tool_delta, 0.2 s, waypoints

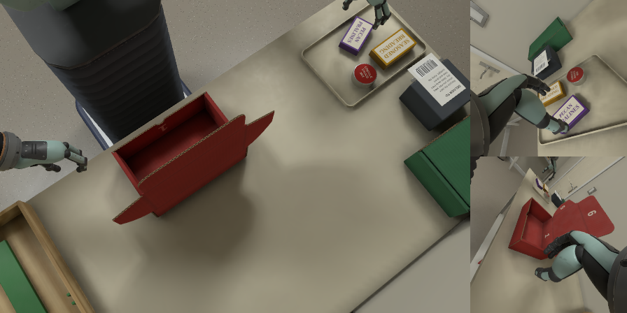R -317 795 218, 8 99 -12, 99 -6 15, 30, tips 12 18 104, 17 61 105, 3 61 105. L 299 856 599, 0 100 0, -82 0 58, 69, tips 13 2 104, 18 -80 105, 3 -80 105. Base. Camera 966, 1 96 29, 100 -1 0

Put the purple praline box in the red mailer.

R500499500500500500501t500500500i500501500m500500500 L490494504501500493501t500500500i500500500m500500500 B500500500
